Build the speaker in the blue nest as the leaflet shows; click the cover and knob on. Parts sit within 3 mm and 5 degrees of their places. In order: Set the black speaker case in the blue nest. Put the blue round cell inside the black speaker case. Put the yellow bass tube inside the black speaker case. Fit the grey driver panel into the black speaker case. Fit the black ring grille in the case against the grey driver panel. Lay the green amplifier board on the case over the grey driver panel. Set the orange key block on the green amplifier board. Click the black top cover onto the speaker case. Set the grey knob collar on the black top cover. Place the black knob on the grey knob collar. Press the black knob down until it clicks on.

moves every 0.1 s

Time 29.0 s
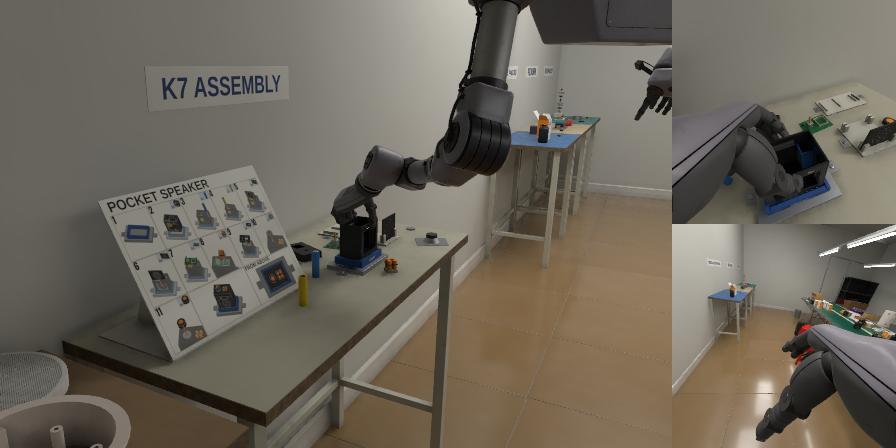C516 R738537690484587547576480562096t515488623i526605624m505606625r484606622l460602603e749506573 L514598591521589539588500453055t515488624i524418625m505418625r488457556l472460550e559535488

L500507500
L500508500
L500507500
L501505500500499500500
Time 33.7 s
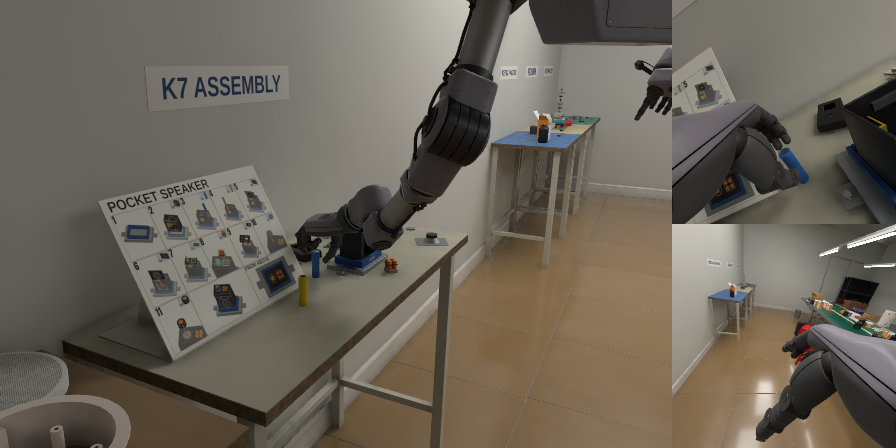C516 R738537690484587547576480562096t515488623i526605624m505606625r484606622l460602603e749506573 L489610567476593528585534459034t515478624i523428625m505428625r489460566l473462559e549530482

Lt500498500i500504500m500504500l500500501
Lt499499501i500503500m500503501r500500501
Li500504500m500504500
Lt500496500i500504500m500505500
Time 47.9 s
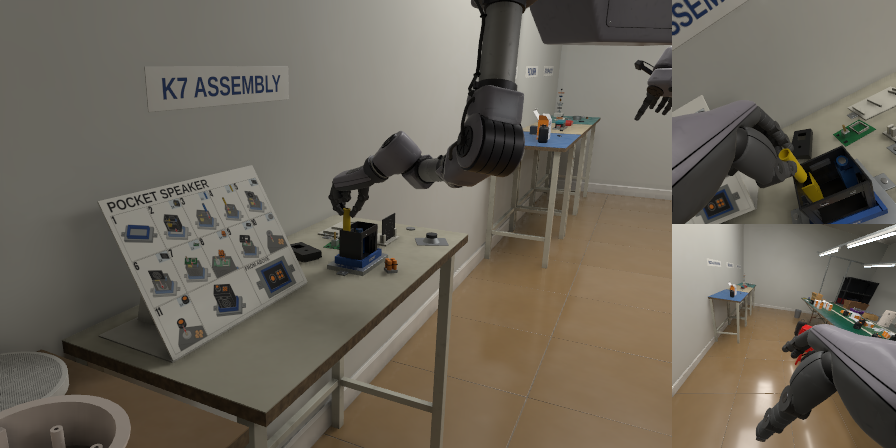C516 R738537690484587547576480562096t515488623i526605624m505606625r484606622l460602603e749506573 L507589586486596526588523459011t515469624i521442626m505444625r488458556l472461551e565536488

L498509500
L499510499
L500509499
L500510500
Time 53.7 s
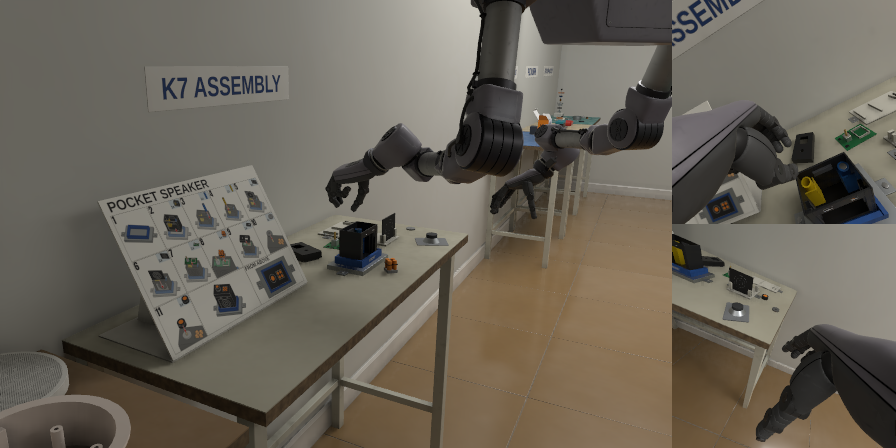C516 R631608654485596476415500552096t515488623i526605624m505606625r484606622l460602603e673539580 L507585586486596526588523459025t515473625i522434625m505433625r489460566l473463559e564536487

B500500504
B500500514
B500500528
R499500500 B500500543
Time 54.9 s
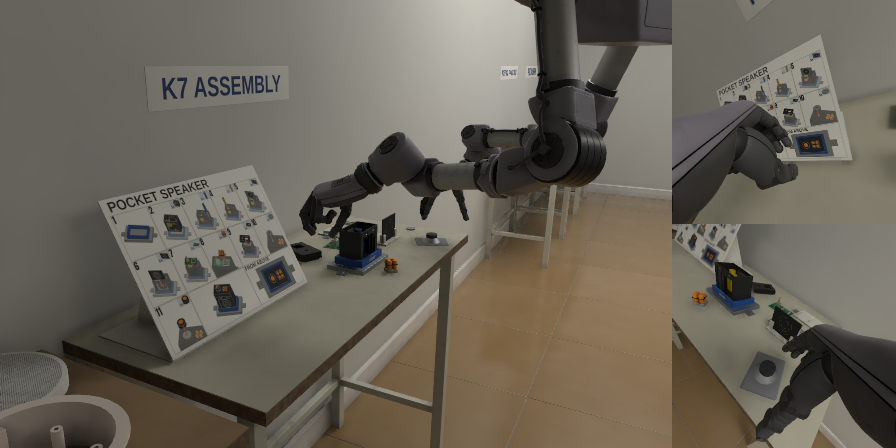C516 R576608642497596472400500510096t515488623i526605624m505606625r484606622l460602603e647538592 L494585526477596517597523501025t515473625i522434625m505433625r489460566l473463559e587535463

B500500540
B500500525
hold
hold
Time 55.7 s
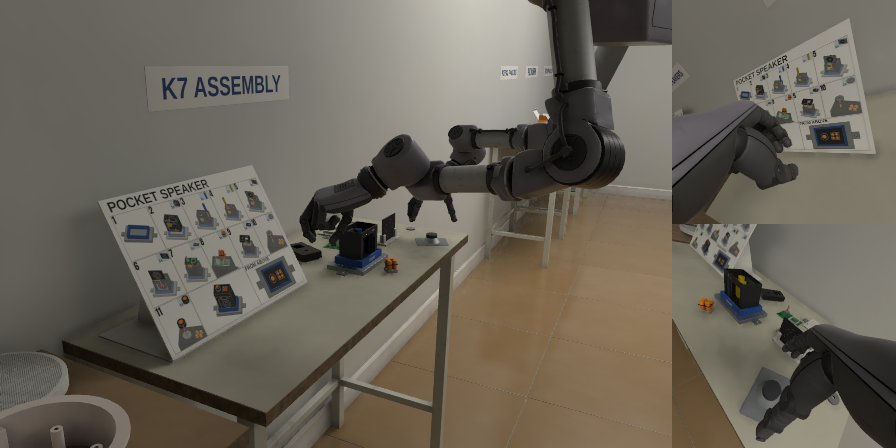C516 R569608639499596472400500504096t515488623i526605624m505606625r485599623l461600604e642538593 L494585518476596516597523507025t515473625i522434625m505433625r489460566l473463559e592536460

Rr505437467l511447495
Rr503450447l512440467
Rr501479458l507463454
Rr500496480l501490466
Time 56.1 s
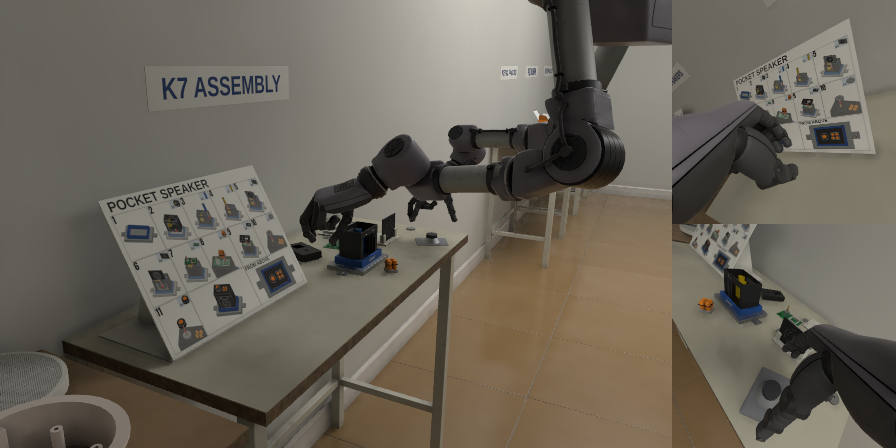C516 R569608639499596472400500504096t515488623i526605624m505606625r489540572l473536570e642539593 L494585518476596516597523507025t515473625i522434625m505433625r489460566l473463559e592536460

Rr500499493l499502485
Rr500500495l500501494
R499502502t500504501i500497501m500496500
R499505505500499500500t500507501i499493501m500493500
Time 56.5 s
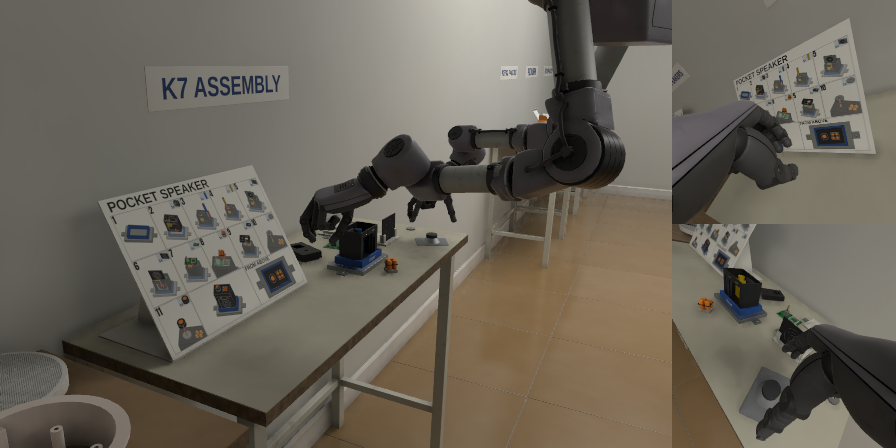C516 R569608639499596472400500504096t515490624i526604625m505604625r489540567l473538560e641538594 L494585517476596516597523507025t515473625i522434625m505433625r489460566l473463559e592536460

R499507506t500509501i499490501m500490500
R500509503t500510500i499490500m500489500
R500508501t500510500i499490500m500489500
R500504500t500511500i499490500m500489500
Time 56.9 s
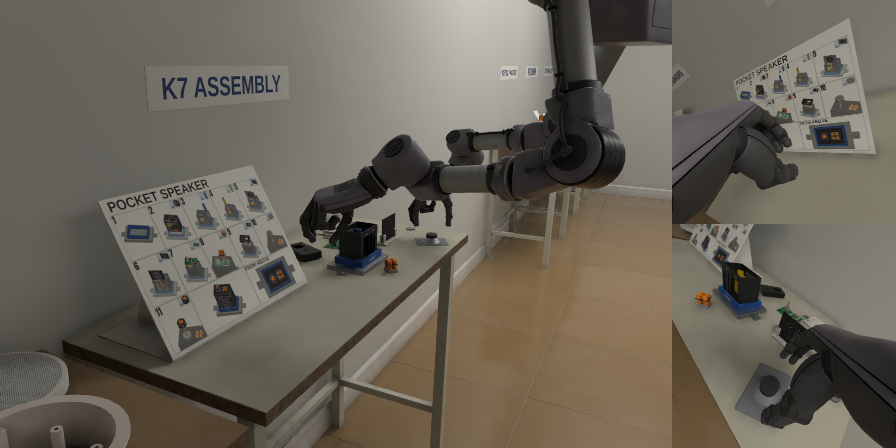C516 R569612640499596472400500503072t515503624i524590626m505590625r489540567l473538560e640537597 L494585517476596516597523507025t515473625i522434625m505433625r489460566l473463559e592536460

Rt500511500i499490500m500490500
Rt500511500i499490500m500489500
Rt500510500i500497500m500496500r500500499l500500499
Rt500499500
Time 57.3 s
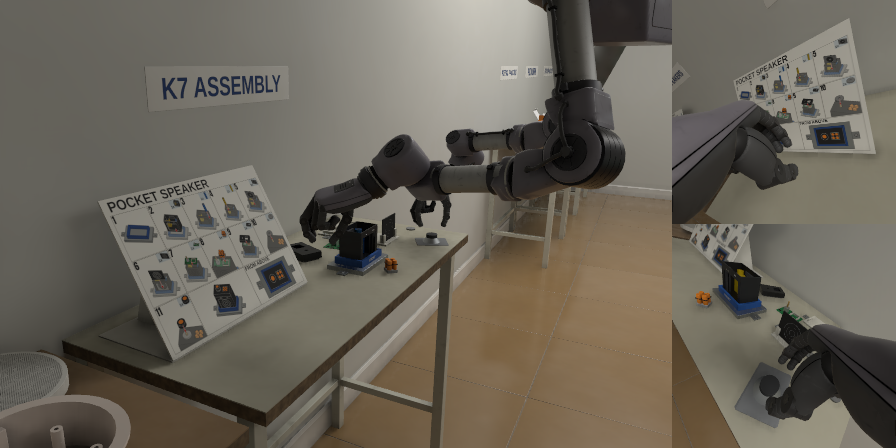C516 R569612640499596472400500503050t515515624i524580626m505580625r489540566l473538559e640537597 L494585518476596516597523507025t515473625i522434625m505433625r489460566l473463559e592536460

Rt500499500i500498500m500498500
R499503499t500505499i500496499m500496499
R499508497t502530493i499485497m500486496r500500498l500500499
R499511495t500501500i500499500m500499500r500500501l500500501
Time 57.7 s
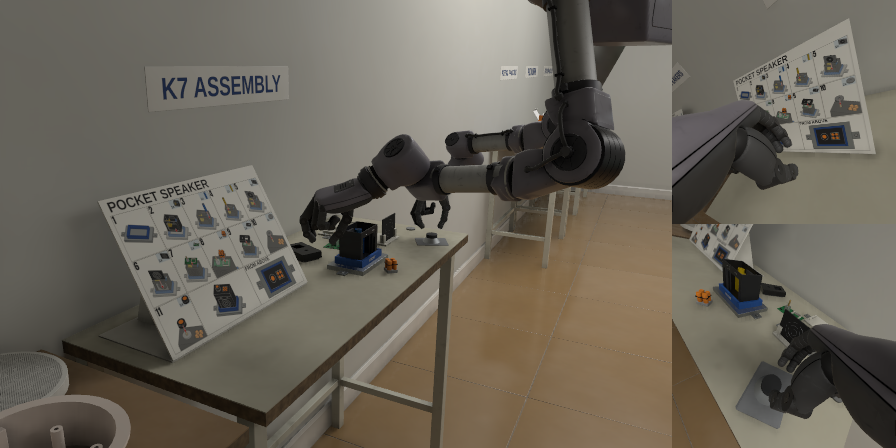C516 R569614640499596472400500503027t516530622i523571624m505572623r489540565l473538559e639537597 L494585518476596516597523507025t515473625i522434625m505433625r489460566l473463559e592536460

R499513495r500500501l500500501
R500513496
R500510498
R500507498m500501500
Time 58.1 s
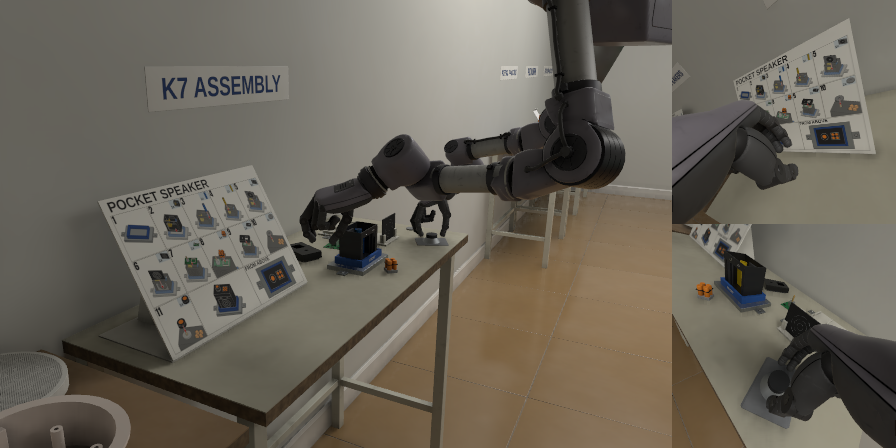C516 R568619638499596472400500503046t515516624i523577625m505577625r489540566l473538560e638536597 L494585518476596516597523507025t515473625i522434625m505433625r489460566l473463559e592536460

hold
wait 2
Rt500502500i500498500m500498500 Lt500499500i500501500m500502500
Rt500505500i500495500m500495500 Lt500495499m500502499
Lt501489497i500504499m500505498r500499498l500499498
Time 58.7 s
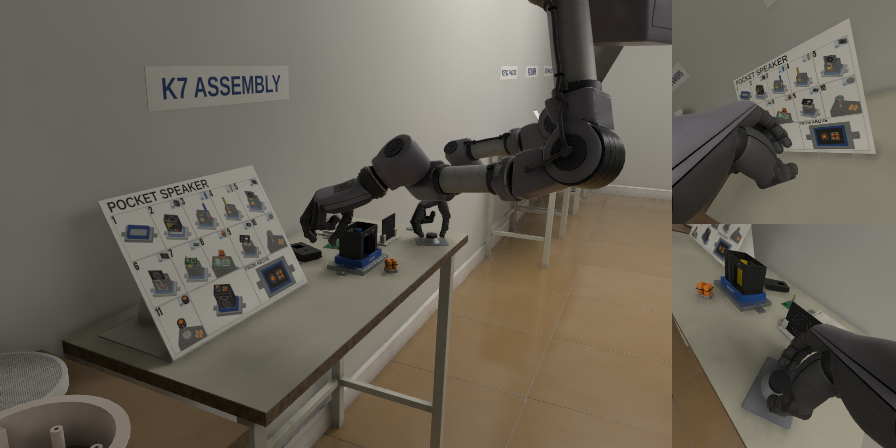C516 R568619638499596472400500503041t515518624i523574625m505575625r489540566l473538560e638536597 L494585518476596516597523507021t515470624i522434625m505435625r489460566l473463559e592536460

Rt500504500i499495500m500495500 Lt500498500i500499500m500501500r500500501l500500501
Rt500504500i499495500m500495500 Lt500503501i500499501m500499501r500500501l500500501
Ri499495500m500495500 Li500499501
Rt500504500i499494500m500495500
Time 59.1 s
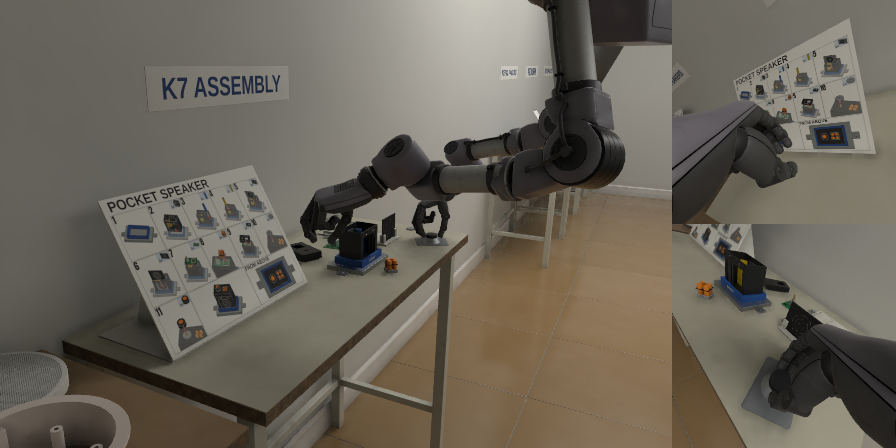C516 R568619638499596472400500503031t515523624i522568626m505568625r489540566l473538560e638536597 L494585518476596516597523507021t515471624i522434626m505435625r489460566l473462560e592536460

Rt500504500i499494500m500495500
Rt500504500i500497500m500495500 Lt500501500
Rt500499500i500500499m500498500
Rt501508498i500495498m500498498r500500499l500500499
Rt501516496i499491497m500495497r500500497l500500497
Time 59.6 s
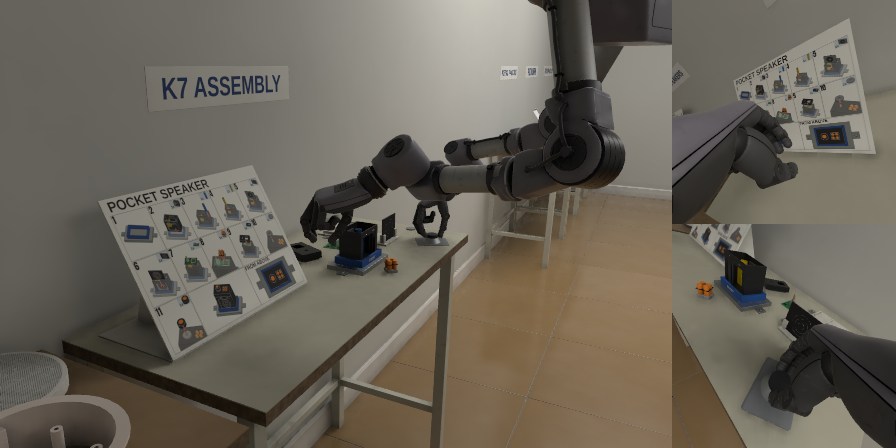C516 R568619638499596472400500503027t515524624i522565625m505565625r489540566l473538559e638536597 L494585518476596516597523507022t515472624i522435626m505435625r489460566l473462560e592536460

R500499500t502522494i499489497m500492497 L501500502500501500500
R499491500r500500497l500500497 L505498511501503500500
R499482500499500499500t502520495m500491497r500500497l500500498 L511497521503506501500
R498472500496501498500t502519495i499489497l500500498 L517496531505510502500
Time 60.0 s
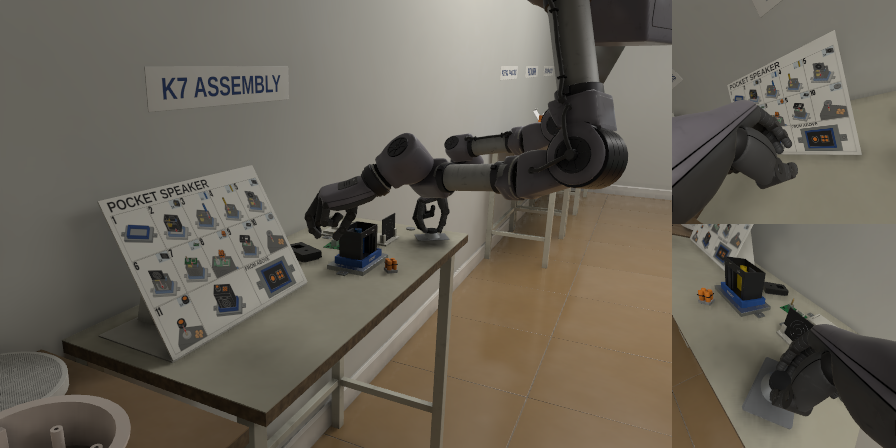C516 R568614638500596471400501503025t514525624i522565625m505566625r489540561l473538556e639537596 L497584524476595520597524502022t515472624i522435626m505435625r489460566l473462560e595536463

R495465499493503497500r500500497l500500498 L520495538506514502500
R490461496487505495500 L522493543508518502500
R486462493483507493500t503519495r500501497l500501498 L522492544509521503500
R482466491479508491500 L521493543509522503500
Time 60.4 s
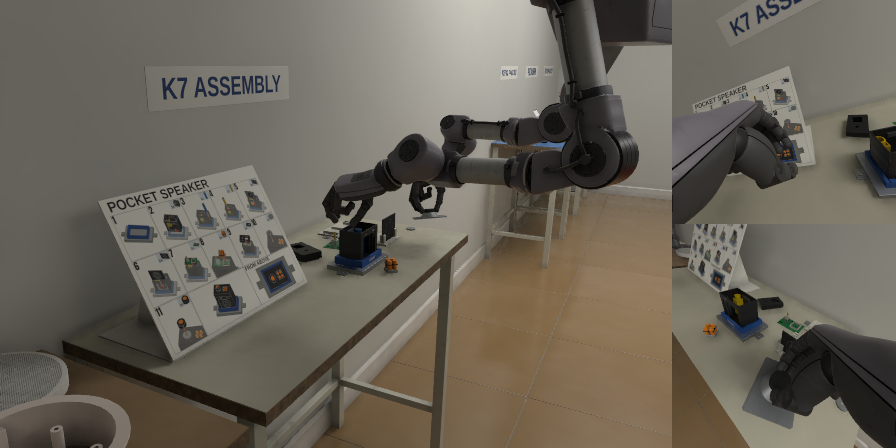C516 R564598635504588453401510510025t514525624i522565625m505565625r488541558l473538553e637537596 L506581542480591535593529479022t515472624i522435626m505435625r489460566l473462560e604538471

R481474490477509490500 L519493539509521503500
R479481489477509490500r500501498l500501498 L517493536509521503500
R478486487478509491500 L516494533509520502500
R477489485478510491500 L516495533509520502500
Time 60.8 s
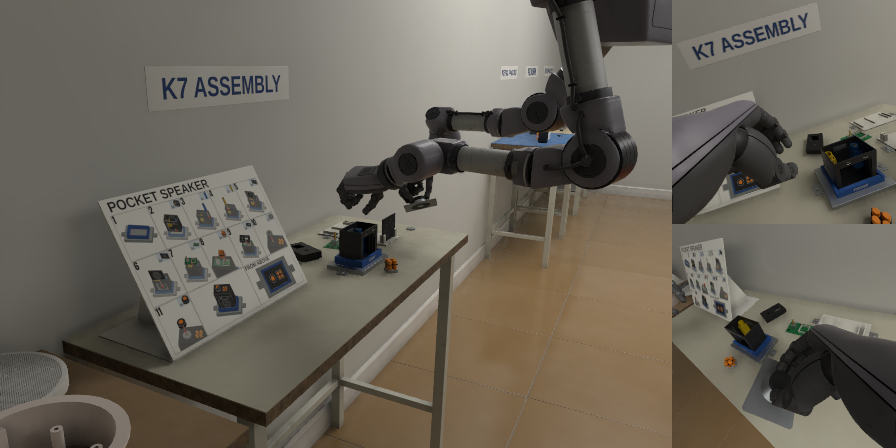C516 R555590628507567426406529517025t515525624i522565625m505565625r488542556l472539551e628531602 L514578558488585551583537457022t515472624i522435626m505435625r489460566l473462560e606539476

R477489486478509491500 L516495534509521502500
R479488487481508492500 L515495533509522502500
R480487487485507493500 L516495534509523503500
R484487489489505496500 L516495534509523503500
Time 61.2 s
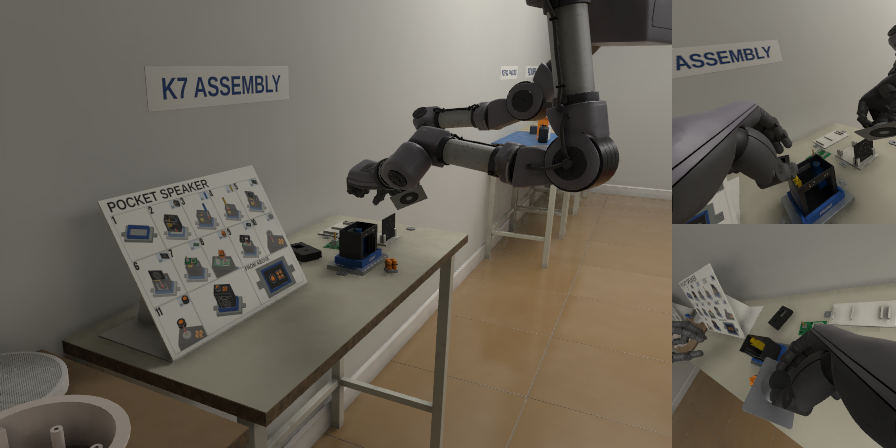C516 R546584622504545411412543518025t515525624i522565625m505565625r488542556l472539551e620525607 L521576572502578562565547440022t515472624i522435626m505435625r489460566l473462560e599540478

R489488492493503497500 L517495535510524503500
R494493497 L517496536511526502500
L517496537511527503500
R500500500 L516497538511526503500
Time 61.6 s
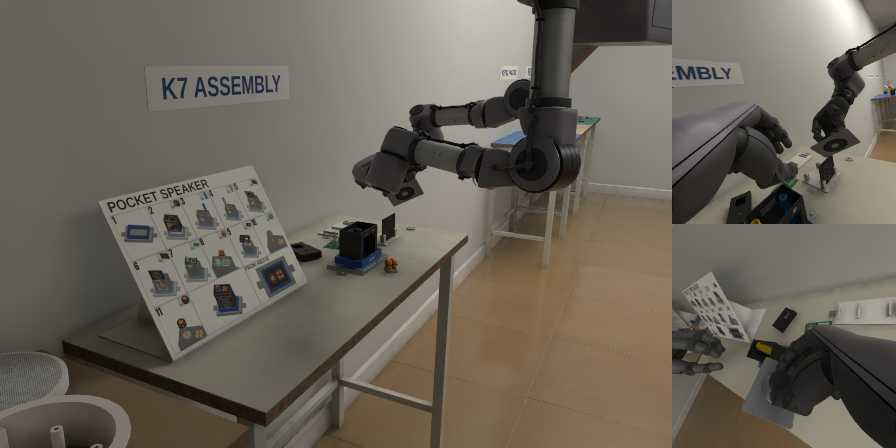C516 R544581620504541409413546517025t515525624i522565625m505565625r488542556l472539551e618524606 L529574588522569569538559429022t515472624i522435626m505435625r489460566l473462560e586542483

L517498537510525503500
R500500500 L515500533509523502500
L513501528508521502500
L510502522507516502500
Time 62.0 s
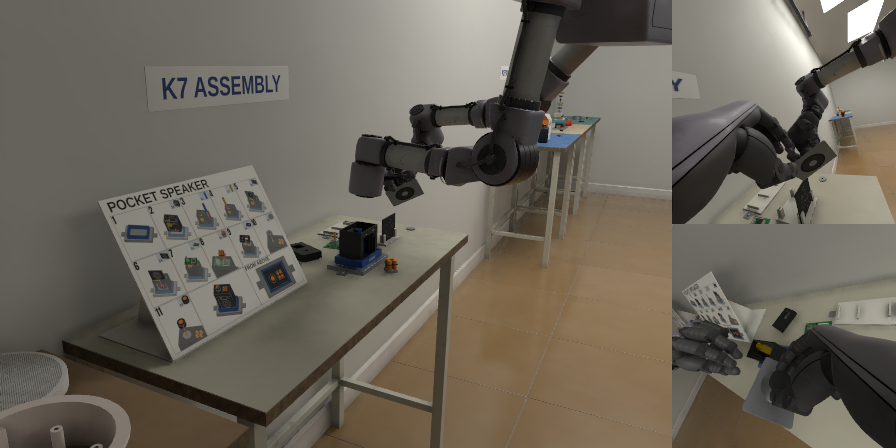C516 R544581621504542409413546517025t515525624i522565625m505565625r488542556l472539551e618524606 L536574602541561568513569429022t515472624i522435626m505435625r489460566l473462560e574542497

L508503516505511501500
R501500500499500500500 L505503508502506500500
R500500500
hold
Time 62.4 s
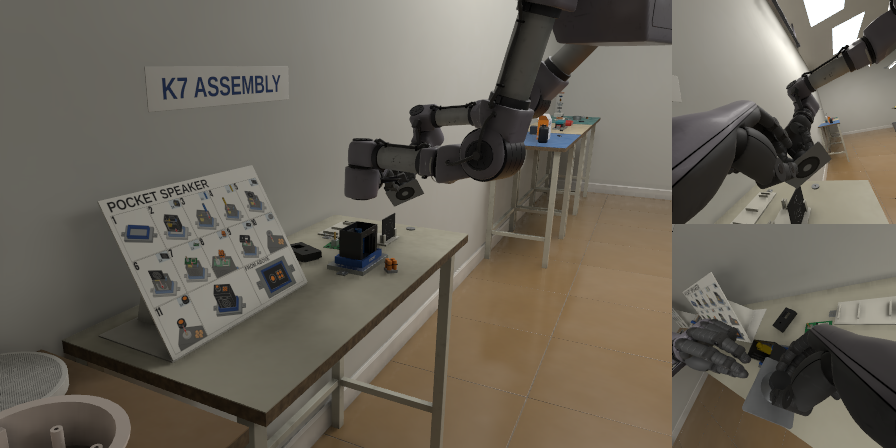C516 R544581621504541409413546517025t515525624i522565625m505565625r488542556l472539551e618523607 L537575605546559566508572431022t515472624i522435626m505435625r489460566l473462560e570541503

hold
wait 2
L502500501499499501500
L503500502498498501500
Rt504519495r500501500l500501500 L504501502498498501500
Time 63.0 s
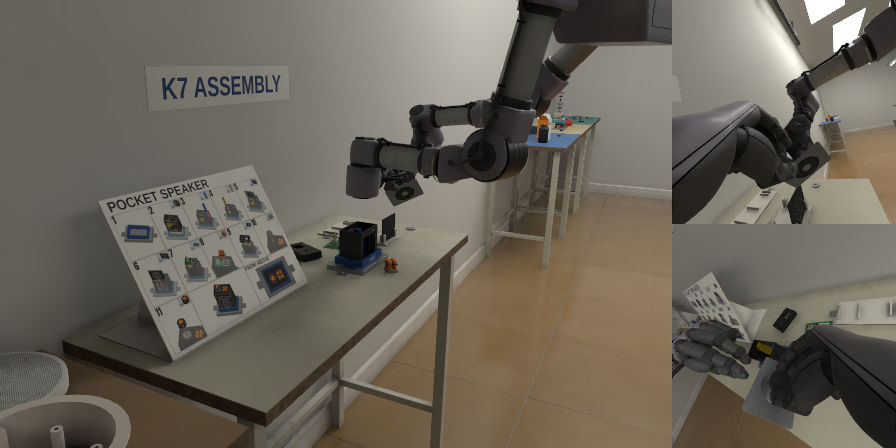C516 R544581621504541409413546517025t515525624i522565625m505565625r488542556l472539551e618523607 L538575605544561566508571430022t515472624i522435626m505435625r489460566l473462560e572542503

L504501502498498501500
L504502503499498501500
L505503504499498501500
L505505505499498501500
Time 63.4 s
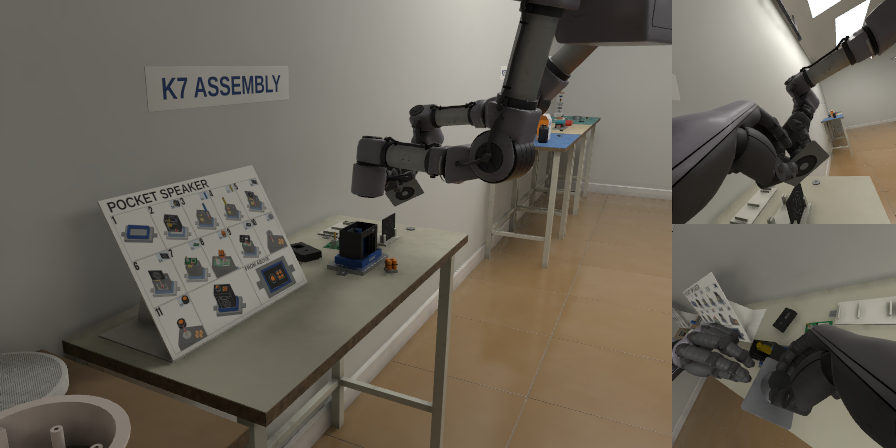C516 R544581621504541409413546517025t516525624i522565625m505565625r488543556l472540551e618523607 L540576606541563566509569428022t515472624i522435626m505435625r489460566l473462560e575542504

L505506507
L504507508
L504506507
L503504504
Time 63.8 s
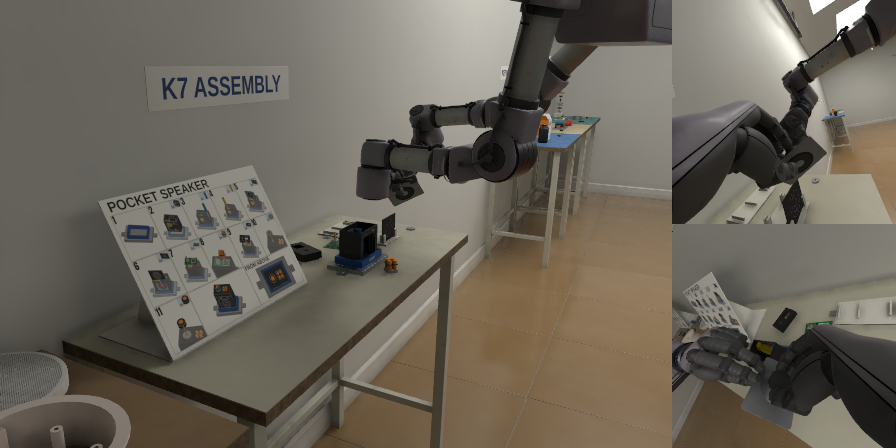C516 R544581621504541409413546517025t516525624i522565625m505565625r488543556l472540551e618523607 L541578609540563566510569428022t515472624i522435626m505435625r489460566l473462560e577542506

hold
hold
hold
Lt500498500i500502500m500502500
Lt500495500i499506500m500505500
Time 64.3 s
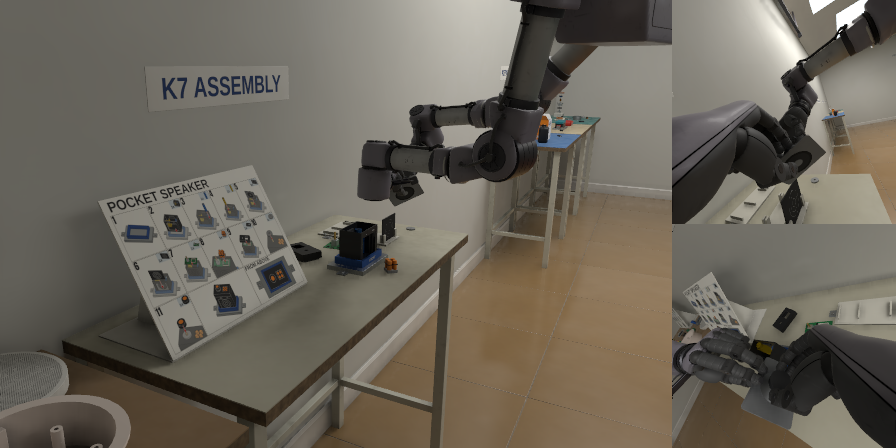C516 R544581621504541409413546517025t516525624i522565625m505565625r488543556l472540551e618523607 L542579609540563566510569428020t515471624i522436626m505436625r489460566l473462560e577542507

Lt500495500m500505500
Lt500495500i499506500m500505500
Rt501519495m500491496 Lt500495500i499506500m500505500
Lt500496500i499506500m500505500
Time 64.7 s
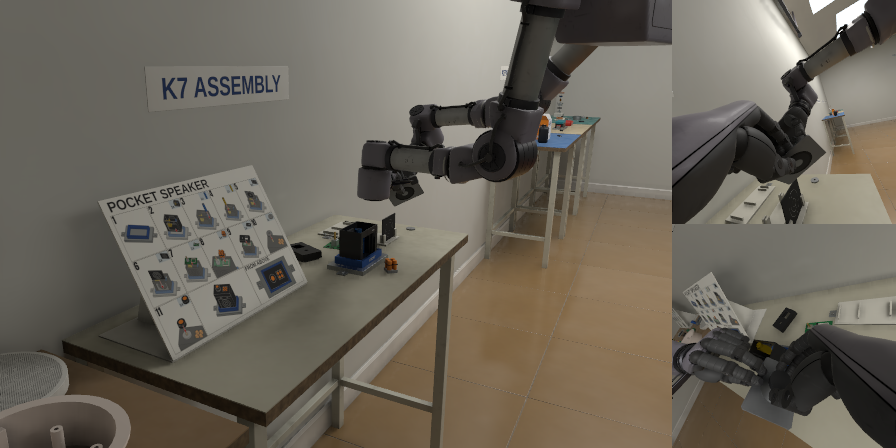C516 R544581621504541409413546517025t515525624i522565625m505565625r488543556l472540551e618523607 L542579609540563566510569428006t515464624i521443626m505442625r489460566l473462560e577542507

Lt500495500i499507500m500505500
Lt500495500i500502499m500505500
Lt500495500m500505500
Lt500495498i499507498m500502499
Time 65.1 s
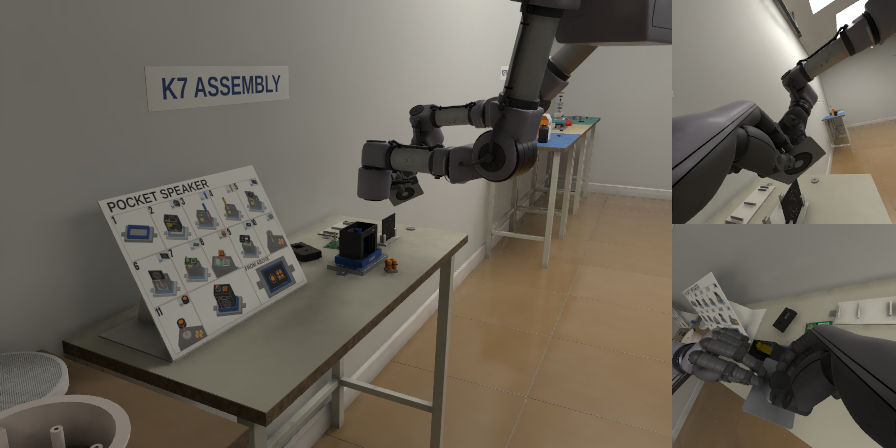C516 R544581621504541409413546517025t515525624i522565625m505565625r488543556l472540551e618523607 L542579609540563566510569428000t515461625i521445626m505447626r489460566l473462560e577542507

Lt501486494i499513496m500506496r500500497l500500498
Lt503477489i499517493m500510493
Lt503475489i499517493m500510494r500500497l500500497
Rt502515496i499492498m500493497 Lt503476489r500500497
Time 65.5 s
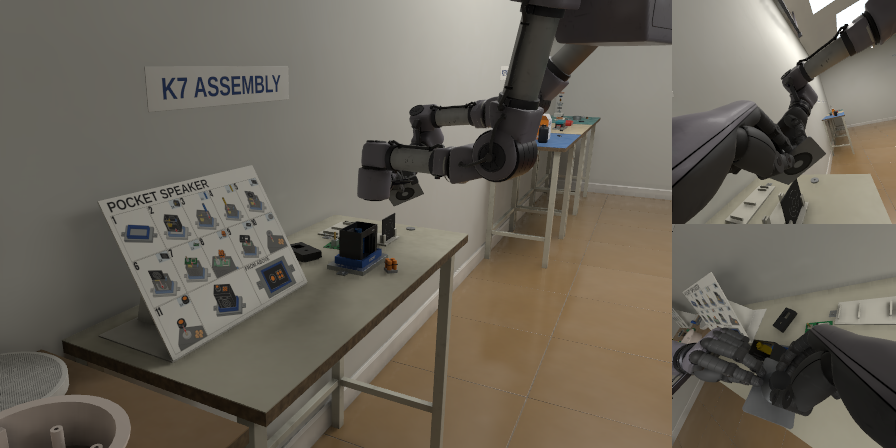C516 R544581620504541409413546517025t514525624i522565625m505565625r488543556l472540551e618523607 L542579609540563566510569428000t515460624i521447626m505448624r489460563l473462557e577542507

Rt501505499i500497499m500498499 Lr500500497l500500498
Rt500499500i500501500m500501500 L500500500r500500497l500500498
Lr500500497l500500498
Rt500499500i500501500m500501500
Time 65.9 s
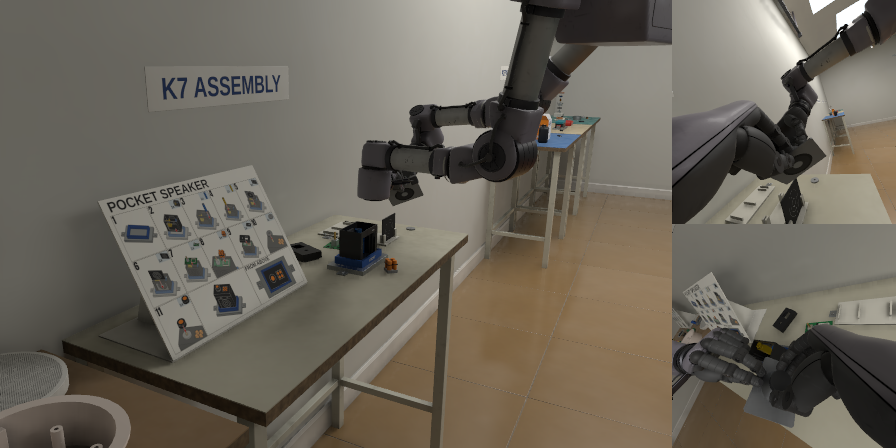C516 R544581620504541409413546517029t514523624i522567626m505567625r488543556l472540551e618523607 L542579609540563566510569428000t515460624i521447626m505448624r489460559l473462555e577542507

Ri500501500m500501500 Lr500499497l500499498
Rt500497500i500503500m500503500
Rt501494500i501507500m500508500r500499503l500499502
Ri501508500r500498506l500499504 Lt504476489r500499499l500499498
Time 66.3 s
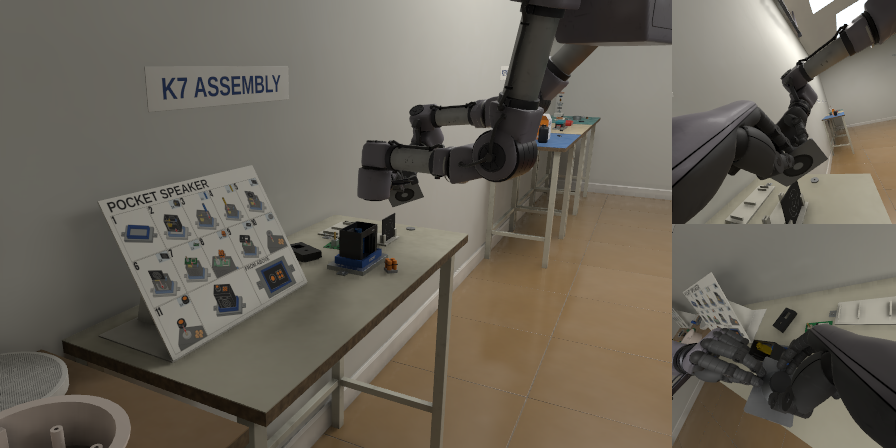C516 R544581621504541409413546517038t515519624i523572626m505573625r488542558l472540552e618523607 L542579609540563566510569428000t515460624i521447626m505448625r488459557l473461553e577542507

Rt501497500r500497507l500499504
Rr500499506l500499505
Rr500500504l500499504
R500500501l500499503
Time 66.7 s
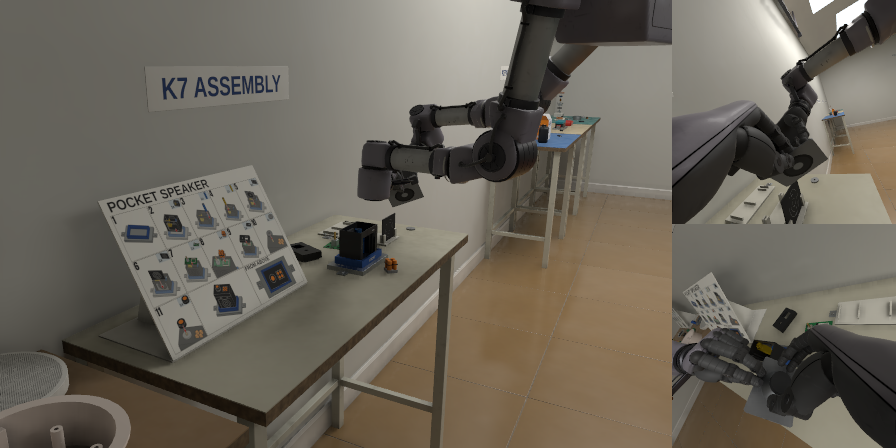C516 R544581621504541409413546517043t515518624i523576626m505576625r489540565l473538558e618523607 L542579609540563566510569428000t515460624i521447626m505448625r488458556l472461551e577542507

R500497506l500499502
R500494512r500500501
R500492518
R500491520
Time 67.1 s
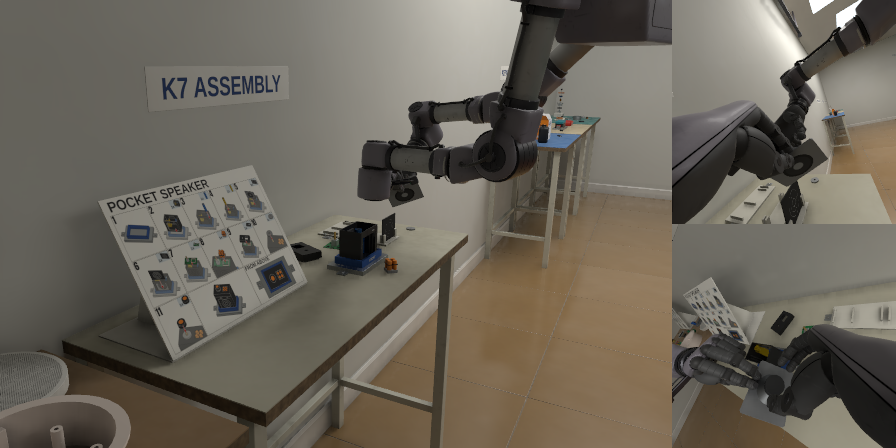C516 R544579626504541409413546517043t515518624i523576626m505576625r489540566l473537559e617521611 L542579609540563566510569428000t515460624i521447626m505448625r488458556l472461551e577542507

R501486523
R503482525 L499499499
R506480521 L494495492499498499500
R508481511 L489490482498496499500
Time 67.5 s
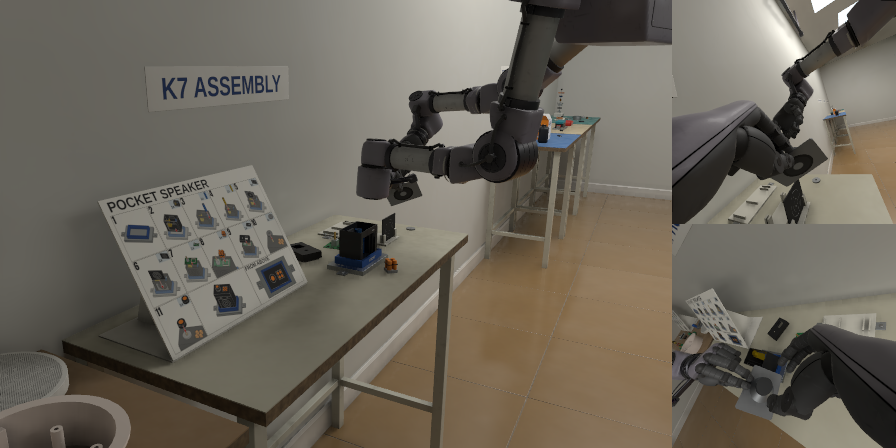C516 R546571635503541409413546517043t515518624i523576626m505576625r489540566l473537559e616516617 L540577608539564566512568428000t515460624i521447626m505448625r488458556l472461551e577542505

R512484499500500500500 L483487470496492498500
R514488491 L479485464495488496500
R517494484 L476485460493483495500
R518502479 L474486458492480494500
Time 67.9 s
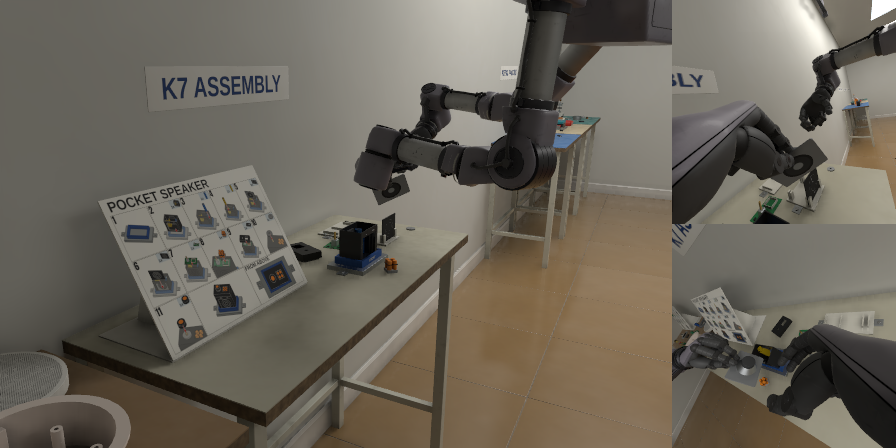C516 R552567631503542409413546518043t515518624i523576626m505576625r489540566l473537559e624525612 L531571592530568567529560426000t515460624i521447626m505448625r488458556l472461551e580543490

R518513478 L475487458491478493500
R516522481 L475489459490477493500
R512524488 L476491462490477494500
R509521494 L477493463491477494500
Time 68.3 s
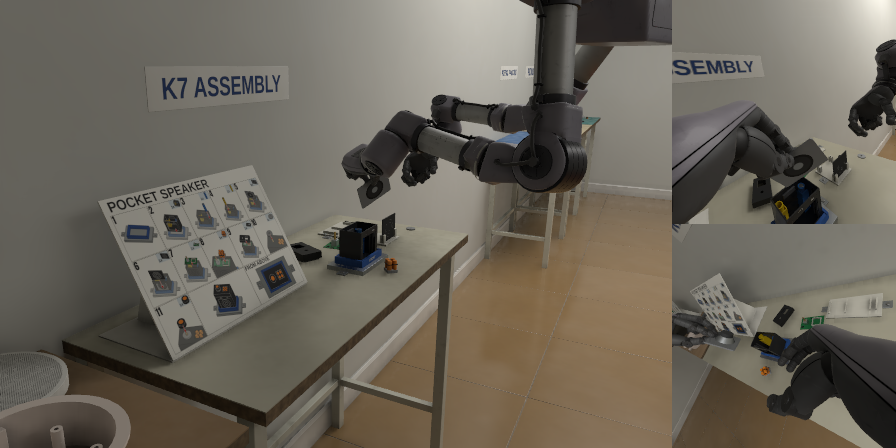C516 R558575624503541409413546517043t515518624i523576626m505576625r489540566l473537559e631531604 L520567575516575564558546432000t515460624i521447626m505448625r488458556l472461551e585541475

R504512498 L478495466491477494500
L477496465490477494500
L476497464490477494500
L476498463491477494500
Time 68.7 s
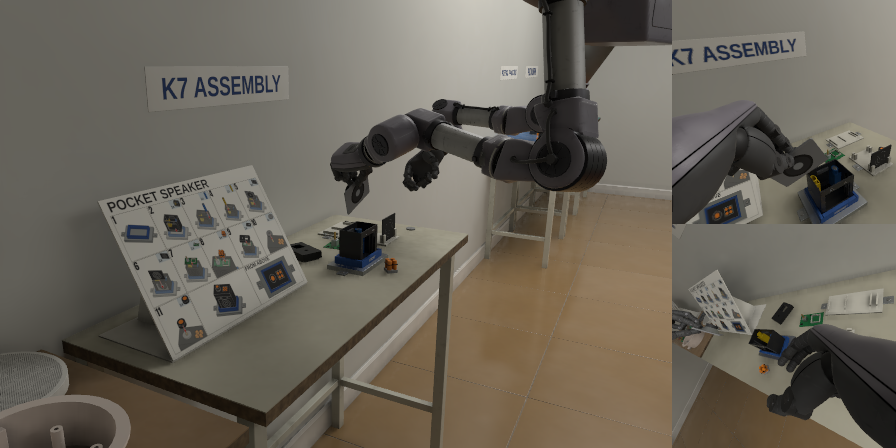C516 R559577624504541409413546517043t515518624i523576626m505576625r489540566l473537559e631532604 L510566560504582557581532450000t515460624i521447626m505448625r488458556l472461551e590539468

L474500460490477494500
L473500458490478494500
L472501459491481495500
L475501463493484496500
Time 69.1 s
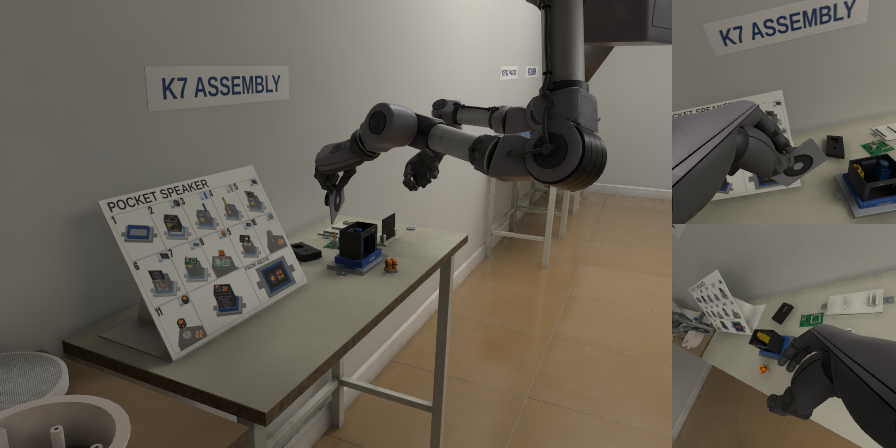C516 R559577624504541409413546517043t515518624i523576626m505576625r489540566l473537559e631532604 L499565542496588547594519472000t515460624i521447626m505448625r488458556l472461551e585536459

L480502470495489498500
L485502477496493499500
L490501486
hold
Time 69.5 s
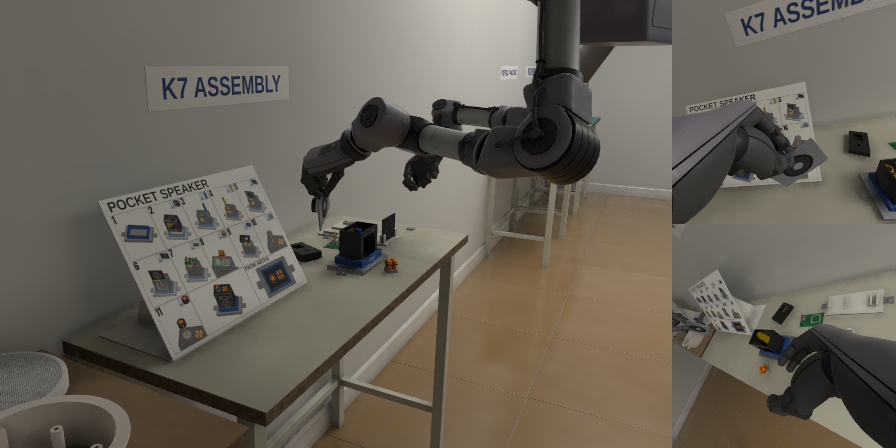C516 R559577624504541409413546517043t515518624i523576626m505576625r489540566l473537559e631532604 L493566534493590543596517479000t515460624i521447626m505448625r488458556l472461551e578531450

hold
hold
Lt505476489m500509495r500499500l500499500
B500500499
B501498492
